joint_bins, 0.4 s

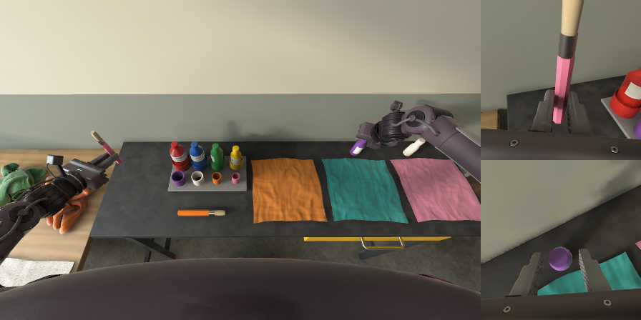R joints 46 60 -59 72 -45 -28 105, 609 -468 948, 47 -19 -87, -38 -93 0, 44. L joints -32 50 14 96 -19 16 -138, 504 421 994, 88 -32 -34, -34 -94 0, 15. Torso joints 871. Base. Head 0 57. Camera 124 0 1569, 54 0 -84, 0 -100 0

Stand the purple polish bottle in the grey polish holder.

128 128 128 128 128 128 128 74 128 128 128 128 128 128 128 21 128 128 128 128 128 128
